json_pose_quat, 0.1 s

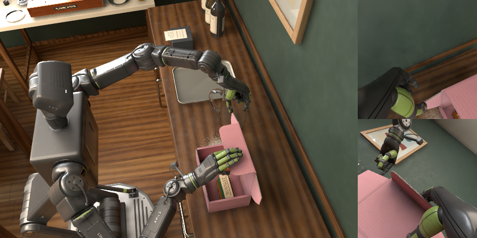R 590 -175 193, 94 13 -32, 29 22 93, 96, tips 15 -12 123, 21 99 126, 4 106 125, -13 107 122, -28 104 102. L 656 18 236, -5 -34 -94, -100 -3 6, 21, tips 15 -22 125, 15 -73 126, 7 -43 75, -10 -40 66, -21 -39 59. Base. Camera 384 -753 1243, 4 60 -80, 99 -14 -6
{"right": {"position": [0.590, -0.175, 0.193], "rotation": [0.423, 0.478, 0.656, 0.403], "gripper": 0.096, "thumb": [0.015, -0.012, 0.123], "index": [0.021, 0.099, 0.126], "middle": [0.004, 0.106, 0.125], "ring": [-0.013, 0.107, 0.122], "little": [-0.028, 0.104, 0.102]}, "left": {"position": [0.656, 0.018, 0.236], "rotation": [0.142, 0.709, -0.683, 0.103], "gripper": 0.021, "thumb": [0.015, -0.022, 0.125], "index": [0.015, -0.073, 0.126], "middle": [0.007, -0.043, 0.075], "ring": [-0.010, -0.040, 0.066], "little": [-0.021, -0.039, 0.059]}, "base": [0.000, 0.000, 0.000]}

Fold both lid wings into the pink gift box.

{"right": {"position": [0.589, -0.175, 0.193], "rotation": [0.421, 0.478, 0.659, 0.400], "index": [0.021, 0.096, 0.127]}, "left": {"position": [0.657, 0.018, 0.236], "gripper": 0.022, "thumb": [0.015, -0.021, 0.125], "ring": [-0.011, -0.040, 0.066]}}
